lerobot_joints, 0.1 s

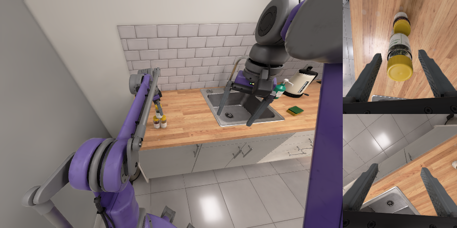R joints -29 14 36 -4 83 29, 350 0 1304, 0 0 -100, 0 100 0, 80. L joints 29 9 84 13 79 -63, 443 382 1079, 15 -10 -98, 54 84 0, 68. Torso joints 288. Camera 29 42 1569, 61 36 -71, 52 -86 0
{"right_j1.pos": -28.6, "right_j2.pos": 14.1, "right_j3.pos": 35.9, "right_j4.pos": -3.7, "right_j5.pos": 83.2, "right_j6.pos": 28.8, "right_grip.pos": 100, "left_j1.pos": 29.0, "left_j2.pos": 9.3, "left_j3.pos": 84.3, "left_j4.pos": 13.1, "left_j5.pos": 78.6, "left_j6.pos": -63.0, "left_grip.pos": 85, "t1.pos": 288.2}

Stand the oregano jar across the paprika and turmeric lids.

{"right_j1.pos": -28.6, "right_j2.pos": 14.1, "right_j3.pos": 35.9, "right_j4.pos": -3.7, "right_j5.pos": 83.2, "right_j6.pos": 28.8, "right_grip.pos": 100, "left_j1.pos": 29.4, "left_j2.pos": 9.4, "left_j3.pos": 76.4, "left_j4.pos": 13.1, "left_j5.pos": 78.7, "left_j6.pos": -63.4, "left_grip.pos": 85, "t1.pos": 288.2}
